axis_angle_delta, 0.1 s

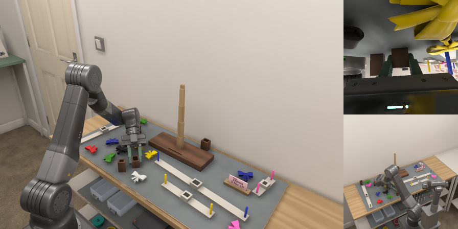R 456 -7 32, -51 -60 -62, 77 -64 0, 34. Base. Camera -160 -703 773, 69 55 -48, 63 -78 2

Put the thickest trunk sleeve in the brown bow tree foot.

position: 0.0 0.1 0.8; rotation: 0.34 -0.94 0.04 0.1; gripper: 2.6
base: 0.0 0.0 0.0
